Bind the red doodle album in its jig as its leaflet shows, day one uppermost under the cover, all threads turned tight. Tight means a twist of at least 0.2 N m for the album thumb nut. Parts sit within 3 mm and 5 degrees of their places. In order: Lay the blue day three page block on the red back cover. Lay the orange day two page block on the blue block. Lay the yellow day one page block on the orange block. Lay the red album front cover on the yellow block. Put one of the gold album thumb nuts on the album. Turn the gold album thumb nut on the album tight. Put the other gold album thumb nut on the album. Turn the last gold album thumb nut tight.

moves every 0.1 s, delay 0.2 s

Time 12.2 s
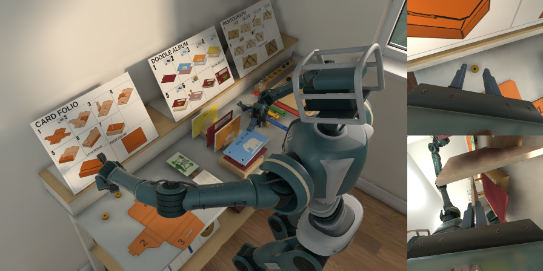C544 R557766535456515411511599511005e640712574 L421773465485589543595500532038e485699397

R500512500
R499513499
R499512499
R500508499
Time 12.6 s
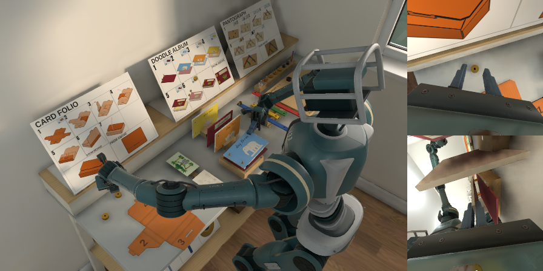C544 R557771536456515411511599511005e639715574 L421773465485589543595500532038e485699397

hold
hold
R499500500
R499500500501500500517
hold
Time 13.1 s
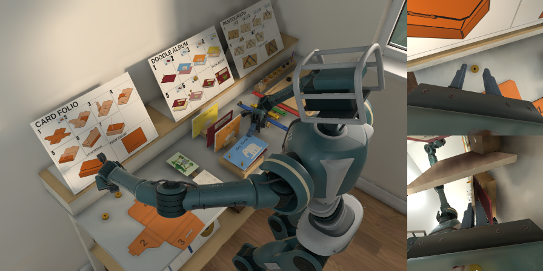C544 R557774535456514411511599511005e637717573 L421773465485589543595500532038e485699397

hold
hold
R501500501
R504500504504501497500
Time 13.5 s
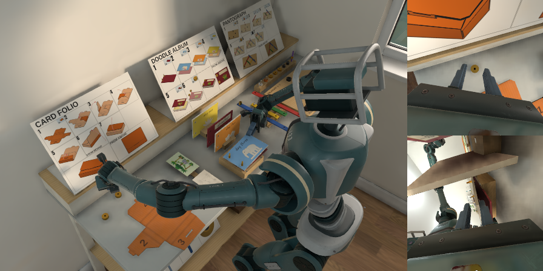C544 R557774535456515411511599512022e637717573 L421773465485589543595500532038e485699397

R508500509508501494506
R510497514512500494500
R510495517514499497500e515485501
R507491519514497507500e518494499
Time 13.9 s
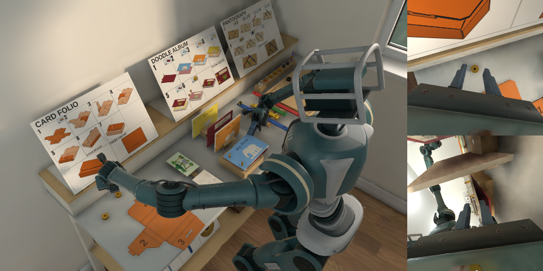C544 R558774537456522413515597517025e639714574 L421773465485589543595500532038e485699397

R504487520514496517500
R501486520514495522500
R500487517514495522500
R498489515514495522500
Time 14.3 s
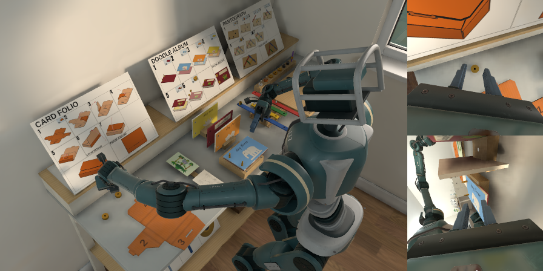C544 R562770545456536418504592538028e647710574 L421773465485589543595500532038e485700397

R496491514513495523500
R495493512513495522500
R493494510513496522500
R492496509513496522500e500503500
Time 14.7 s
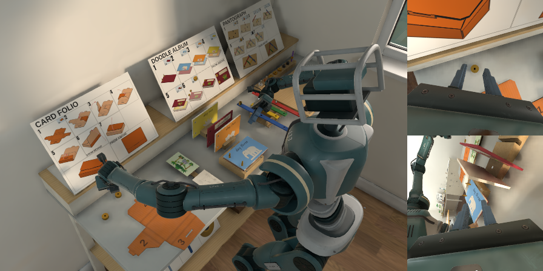C544 R561765552450536422471578555028e651711573 L421773465485589543595500532038e485700397

R491497508513495522500
R490496507514495522500
R491496507514495523500
R492496508514496522500
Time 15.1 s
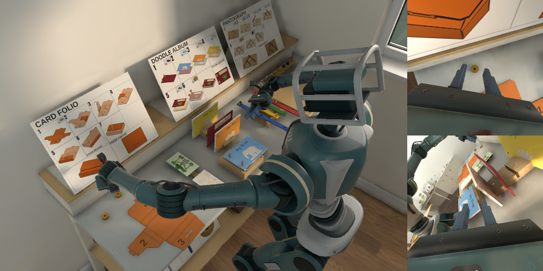C544 R557763556443534425444551565028e652712573 L421773465485589543595500532038e485700397

R492496507513496521500
R492497506511496519500
R494498504508497515500
R497499503505498508500
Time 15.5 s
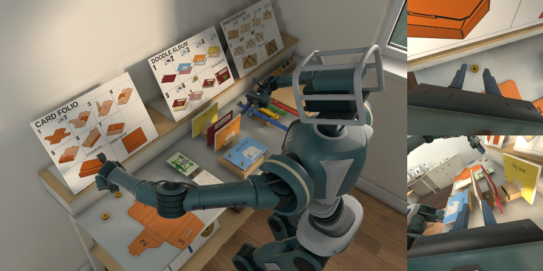C544 R553761560437529427428515568028e651716572 L421773465485589543595500532038e485700397

R499499501
hold
hold
hold
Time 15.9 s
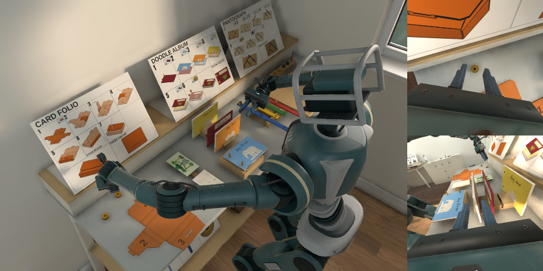C544 R552761561436526427425499566028e650718572 L421773465485589543595500532038e485700397

hold
hold
R501500499
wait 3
R495502495
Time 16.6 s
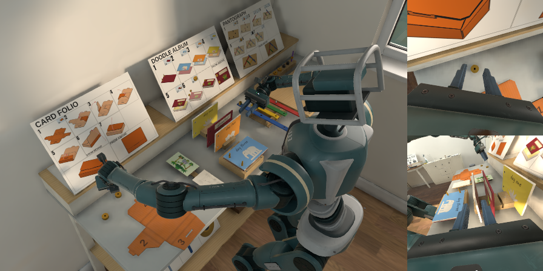C544 R552761561436526428425500566028e650718572 L421773465485589543595500532038e485700397

R489504489e492500501
R488505487e492499501
R489504489
R490504490
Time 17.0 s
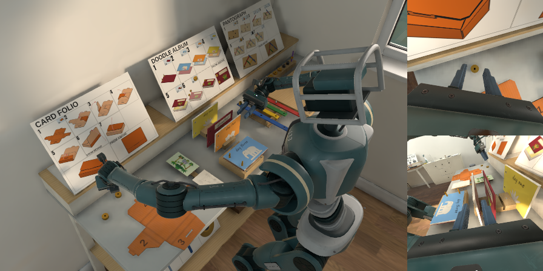C544 R549762558436526427425500566028e649718572 L421773465485589543595500532038e485700397

R492503491
R496502494
hold
hold
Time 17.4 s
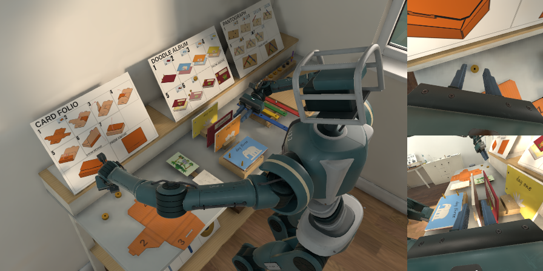C544 R545763553436526427425500566028e646719573 L421773465485589543595500532038e485700397

R500500501499500500472
hold
hold
hold
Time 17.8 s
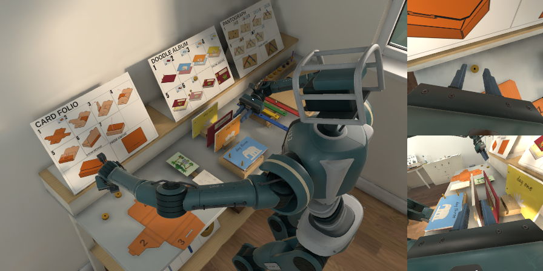C544 R545763553436525427425500566028e646719573 L421773465485589543595500532038e485700397

hold
hold
hold
hold
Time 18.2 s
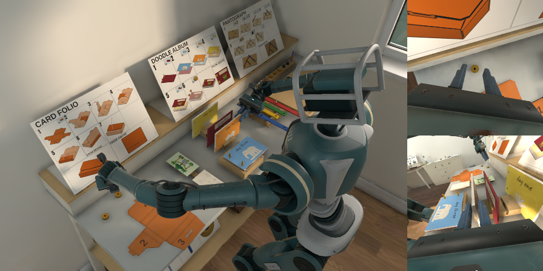C544 R545763553436525427425500566011e646719573 L421773465485589543595500532038e485700397

hold
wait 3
R500486500
R500471499499500498500
R501465498495501493500
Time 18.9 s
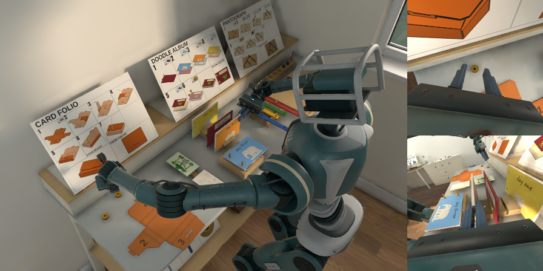C544 R545763553436525427425500566005e646719573 L421773465485589543595500532038e485700397

R502470496490501488500
R503483495486501485500
R503495494484501483500
R503501494484501482500e494495501
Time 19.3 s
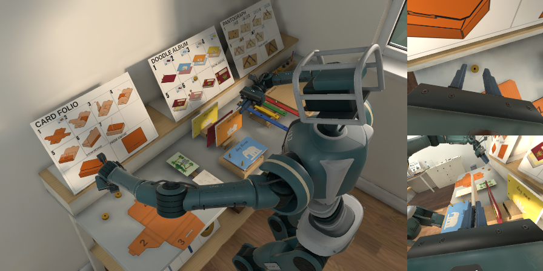C544 R546751552438527426426513566005e648713573 L421773465485589543595500532038e485700397

R503502494484501481500e494493501
R503502494485502481500
R503502494485502482500
R503503493484501482500
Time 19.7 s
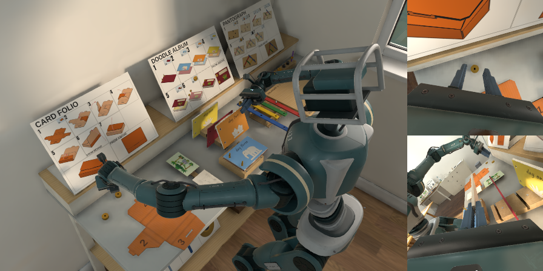C544 R547750550444525421436548560005e646711574 L421773465485589543595500532038e485700397

R504504492484501481500
R505506491485501481500
R507508490485501481500
R508512489485501481500e497501500
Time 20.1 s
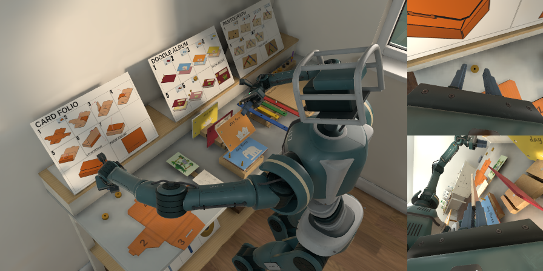C544 R549751547449521417456576547005e643711574 L421773465485589543595500532038e485700397

R509516487485501481500e496501500
R511518485486501480500
R512520485486501481500
R511518487488501484500
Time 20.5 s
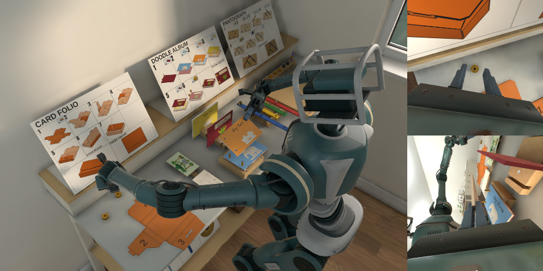C544 R552756542453516413482594528005e642711574 L421773465485589543595500532038e485700397

R508514490491500487500
R504508494495500493500
hold
R500499500500500500500
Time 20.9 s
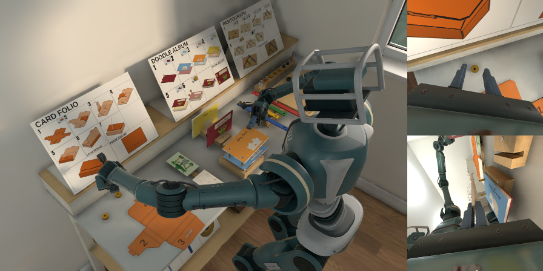C544 R557764536456513411507599511005e641714574 L421773465485589543595500532038e485699397

hold
R500500500
R501505501
R501510501500501500500
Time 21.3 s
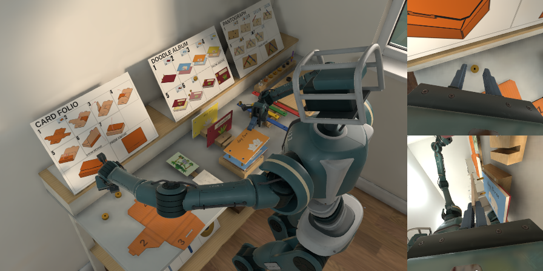C544 R557764536456512411509599510005e641714574 L421773465485589543595500532038e485699397

R500512501
R500512500
R499512499
R499513499
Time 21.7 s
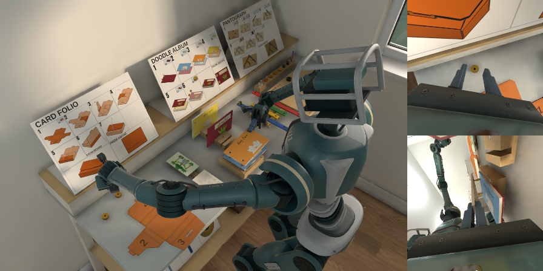C544 R557768536455513411509599510005e641716573 L421773466485589543595500532038e485699397

R500509499
hold
hold
hold
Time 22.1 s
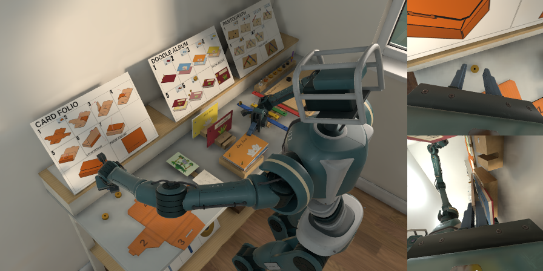C544 R557773536455513411509599510005e639719573 L421773466485589543595500532038e485699397

R500500500500500500513
hold
hold
hold
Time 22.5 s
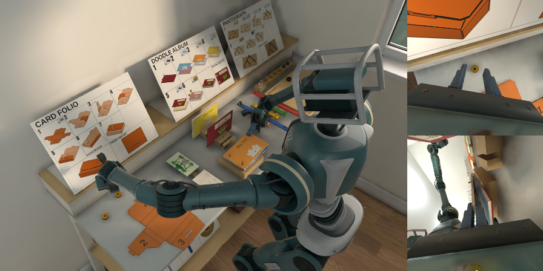C544 R557773536455513411509599510010e639719573 L421773465485589543595500532038e485699397

R502500502502500498500
R505500507506500494500
R507499512510500493510e505480503
R508497517513499494500
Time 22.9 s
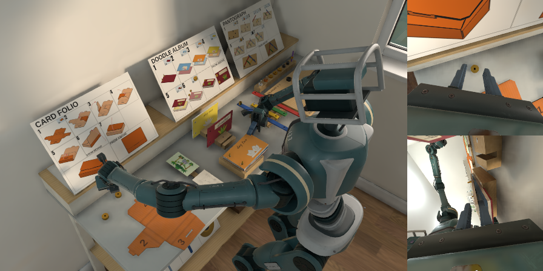C544 R558773536456516412511599512018e639718573 L421773465485589543595500532038e485699397

R503493522515497500500
R495489527516494510500
R488487530517492517500
R485487530516491519500
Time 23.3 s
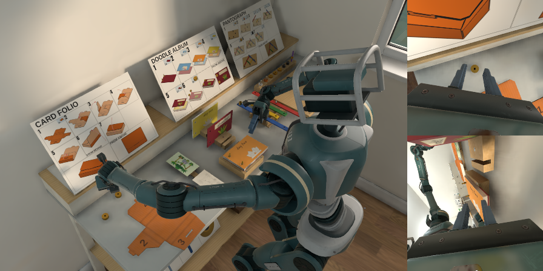C544 R559771545459535416513594532028e642710574 L421773465485589543595500532038e485700397

R484488528516491519500
R483489527516492519500
R481490524516492519500
R479491523516492519500e482499500
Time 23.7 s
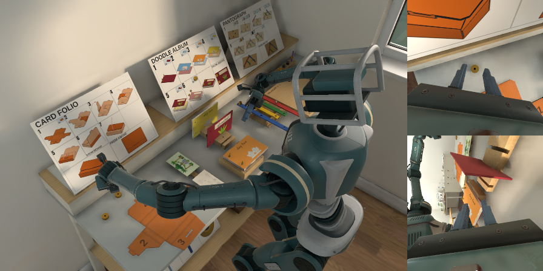C544 R553765558458543420482582554028e638708574 L421773465485589543595500532038e485700397

R477492521516492518500e480497499
R476493520516492518500
R476494520516492518500
R476493520516492519500
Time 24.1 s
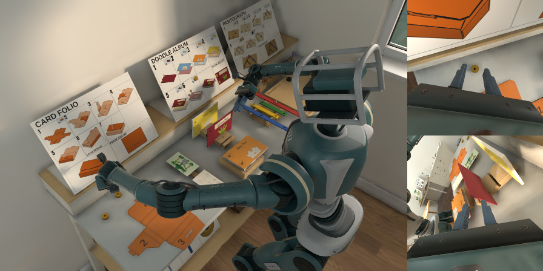C544 R543761568455550426453558567028e630708574 L421773465485589543595500532038e485700397

R476492520516492519500
R475492520516492519500
R477493517515493517500
R482495514512494514500
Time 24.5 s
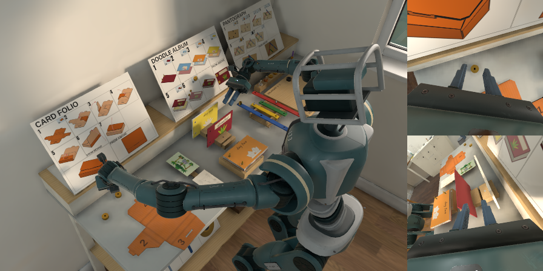C544 R533758577449553432432524570028e621710573 L421773465485589543595500532038e485700397

R489497510508496509500
R495498504
hold
hold
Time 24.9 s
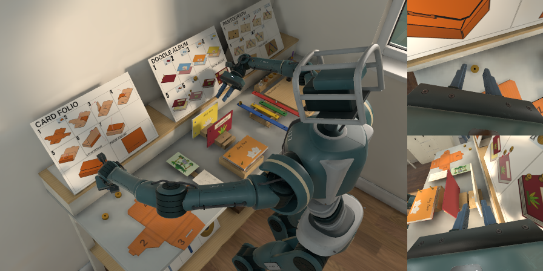C544 R526756582445553436424500566028e613711570 L421773466485589543595500532038e485700397

hold
R494506494
R487512488500501500500
R486514486
R489511488
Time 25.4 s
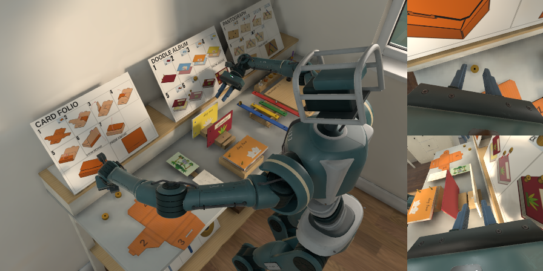C544 R525757581445553436425500566028e612712570 L421773466485589543595500532038e485700397

R494506493
hold
R500500500
R500500500500500500472
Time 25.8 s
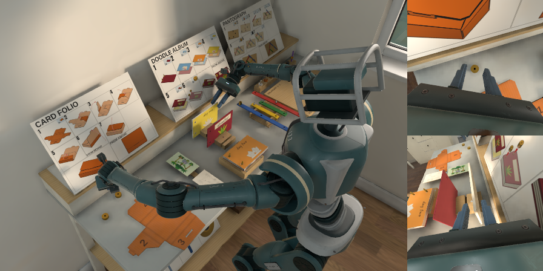C544 R520762576444553436425501566028e610714569 L421773465485589543595500532038e485700397

hold
hold
hold
hold
hold
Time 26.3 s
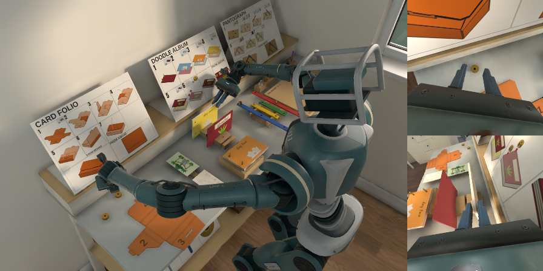C544 R520762576444553437425501566009e610714569 L421773465485589543595500532038e485700397

hold
hold
R500484500
R500467500e505478504
R500453500
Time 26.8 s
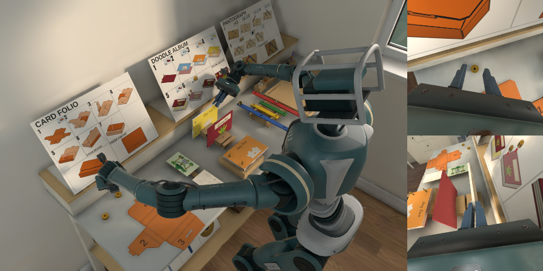C544 R520761576444554437425501566005e610714569 L421773465485589543595500532038e485700397

R501448499
R504448495497500497500
R509454490493500493500
R516473483488501488500
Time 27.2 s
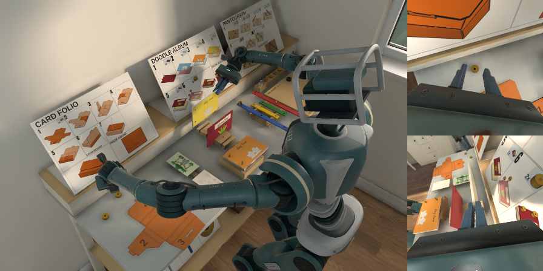C544 R520741576444554437425501567005e613704571 L421773465485589543595500532038e485700397

R522492478485502483500
R524502476483501480500
R524504475483501480500
R524506474483501480500e512498502
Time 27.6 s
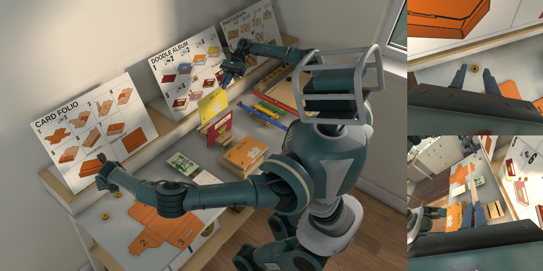C544 R528731568454552428430529565005e618697571 L421773466485589543595500532038e485700397

R524505475483502481500
R524506476483502481500
R524509477484501480500
R522513477483501480500
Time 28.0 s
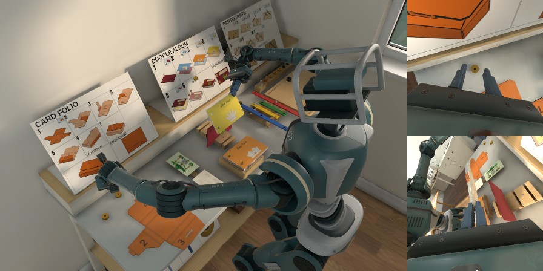C544 R539734557467544417446564555005e623696573 L421773465485589543595500532038e485699397

R520519478484501480500
R518527479484501480500e501513501
R517533480484501480500e497517501
R515540482485501479500e492522500
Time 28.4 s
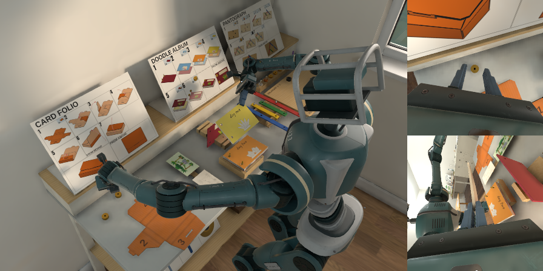C544 R548741547477531408471588537005e628700574 L421773465485589543595500532038e485700397

R513545484486501480500
R510540487488501483500
R508529490491500488500
R505517494495500493500
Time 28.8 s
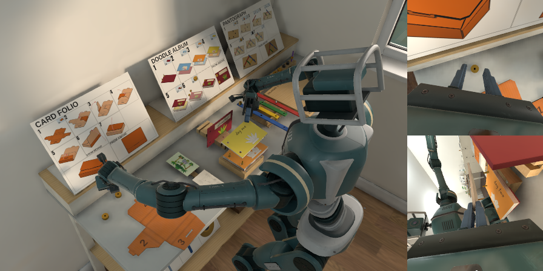C544 R554759539483516403500599516005e626710573 L421773465485589543595500532038e485700397

hold
hold
hold
R500504500
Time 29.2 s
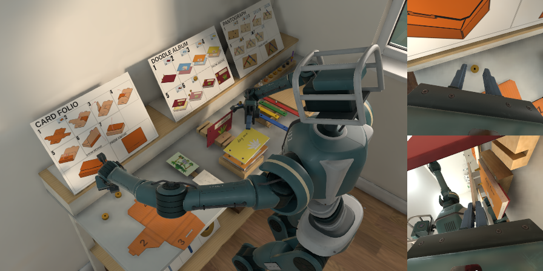C544 R556764537484511402509599510005e624716573 L421773465485589543595500532038e485700397

R499509500500499500500
R499510500
R500509500
R500510499
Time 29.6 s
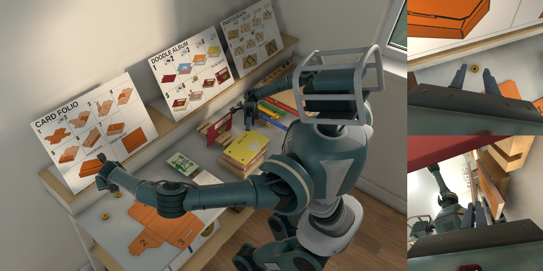C544 R556767537485511402509599510005e623717572 L421773465485589543595500532038e485700397

R500511499
R500507500
hold
hold
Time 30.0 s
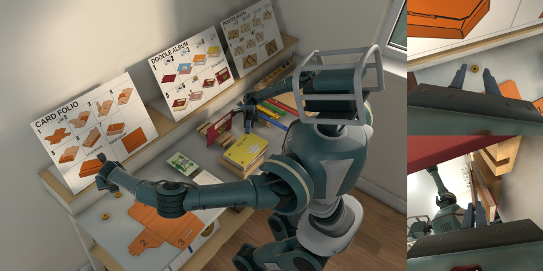C544 R556771537485511402509599510005e621720571 L421773466485589543595500532038e485700397

R499500500501500500513
hold
hold
hold
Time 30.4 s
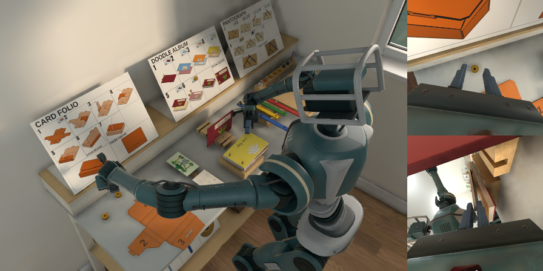C544 R556771537485512402509599511014e621720571 L421773465485589543595500532038e485700397

R501500500
R504500504504501496500
R508499510509501493510
R509497515512500495500
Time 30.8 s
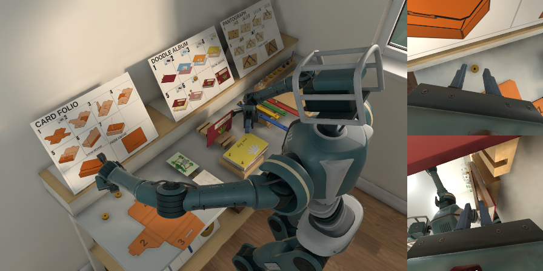C544 R556772537485513402510599511018e621720571 L421773465485589543595500532038e485700397

R508496518513500500500
R504493521513500510500
R500490522512499520500
R497490521511499525500
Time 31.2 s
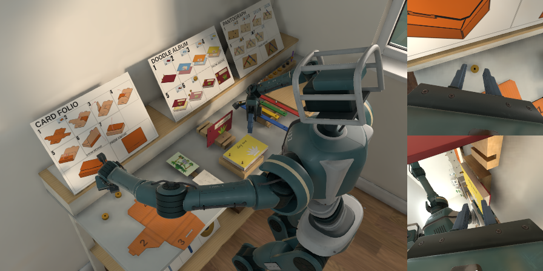C544 R559770544484531406513595529028e625713573 L421773465485589543595500532038e485700397

R495490521511499525500
R493491519511499525500
R492492517511499525500
R490495515511500525500
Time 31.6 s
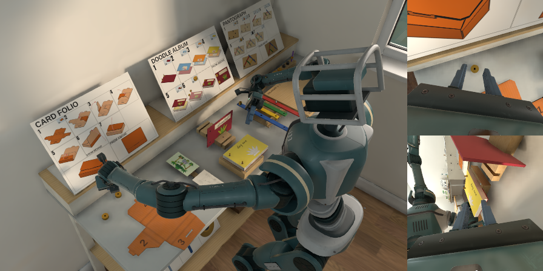C544 R558766553473539412479587545028e633710574 L421773465485589543595500532038e485700397

R489496513511500525500
R488497511511499525500
R487496511511499525500
R486496511511499525500
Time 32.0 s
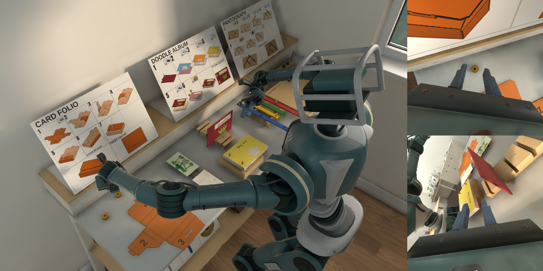C544 R553764560458540418449564557028e638712574 L421773465485589543595500532038e485700397

R487496511511500525500e501506500
R487496512511500525500
R488496511511500524500
R489497509509499521500
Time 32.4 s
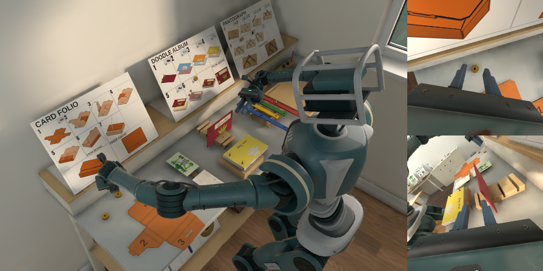C544 R547762565445534424430530565028e639715574 L421773465485589543595500532038e485700397

R492497507507499516500
R496498503504500509500
hold
R500500500
